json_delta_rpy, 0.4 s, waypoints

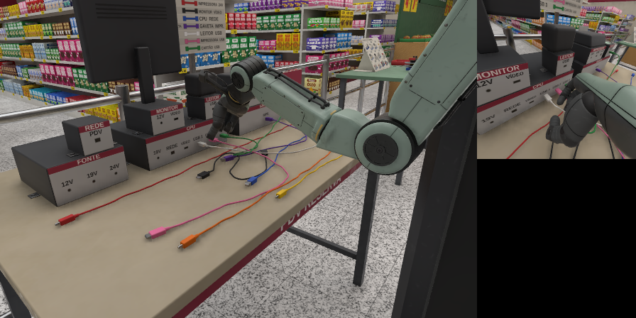R 35 -665 84, 25 -40 -88, -83 -56 1, 16, tips 22 32 129, 23 81 130, 8 52 89, -14 49 79. Base. Camera 661 -23 365, -70 -61 -37, -64 76 -3

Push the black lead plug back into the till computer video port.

{"arm": {"position": {"x": 30.2, "y": 26.9, "z": -3.3}, "rotation": {"roll": -0.2, "pitch": -0.2, "yaw": 24.8}, "thumb": {"thumb_x": -0.2, "thumb_y": -0.7, "thumb_z": 0.0}, "index": {"index_x": -0.1, "index_y": 0.6, "index_z": 0.2}, "middle": {"middle_x": 0.0, "middle_y": 0.3, "middle_z": -0.4}, "ring": {"ring_x": 0.0, "ring_y": 0.3, "ring_z": -0.7}}}
